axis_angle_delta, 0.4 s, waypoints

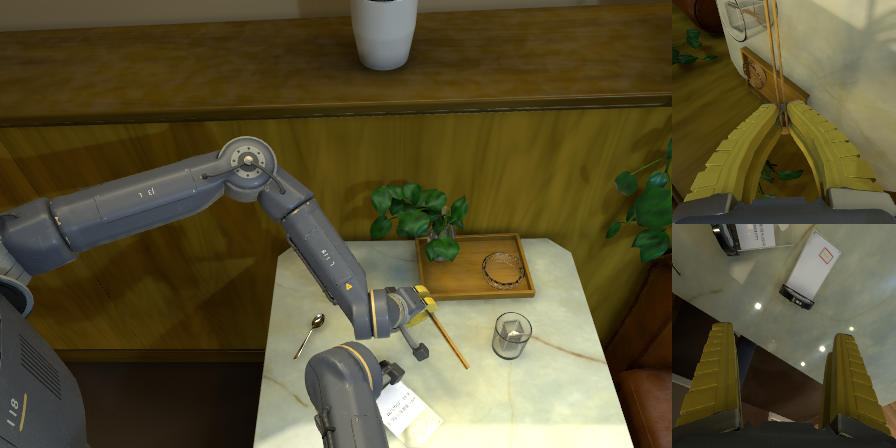R 507 -146 268, 0 0 -100, 21 -98 0, 110. L 768 101 168, 65 30 -70, -74 0 -68, 8. Camera 434 -452 1179, 18 63 -75, 94 -34 -6

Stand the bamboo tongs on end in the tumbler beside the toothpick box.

left position: 5.0 -3.1 4.3; rotation: 0.62 -0.45 -0.65 26.5; gripper: 0.2
